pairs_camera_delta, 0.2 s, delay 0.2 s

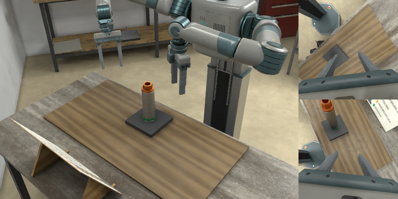R -186 -171 1582, 13 97 23, -97 17 -19, 80. L 121 -57 1330, 3 81 58, 30 55 -78, 78. Base. Camera 1913, -4 -81 -58

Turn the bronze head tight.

R: position x=+0 y=+0 z=+0 | L: position x=+55 y=+19 z=-34 rotation rx=-0.5 ry=-12.9 rz=-9.7 grip=+3 | base forward=+0 left=+0 turn_left=+0.0
